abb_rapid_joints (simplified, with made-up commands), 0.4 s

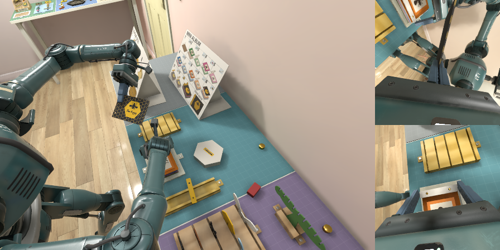R joints 91 21 -109 91 -68 35 -33, 464 69 51, 1 63 -78, 100 -1 0, 94. L joints 89 58 -86 86 -31 97 -7, 403 207 217, -50 -71 -50, -37 -35 86, 2. Torso joints 356. Base. Camera 434 -433 711, 22 62 -75, 91 -40 -7
T_ROB_R: MoveAbsJ [91.0,21.0,-109.3,91.1,-68.0,35.5,-33.2], v10, fine, tool0;
T_ROB_R: g_MoveTo 93.7;
T_ROB_L: MoveAbsJ [88.6,57.6,-86.3,86.0,-30.7,96.8,-7.3], v10, fine, tool0;
T_ROB_L: g_MoveTo 1.7;
Set_torso [356.4];
Set_base [0.0,0.0,0.0];

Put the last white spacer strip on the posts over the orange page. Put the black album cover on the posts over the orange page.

T_ROB_R: MoveAbsJ [90.4,20.8,-109.5,90.9,-68.3,35.0,-33.3], v20, fine, tool0;
T_ROB_R: g_MoveTo 91.7;
T_ROB_L: g_MoveTo 0.2;
Set_base [-0.1,0.0,0.0];
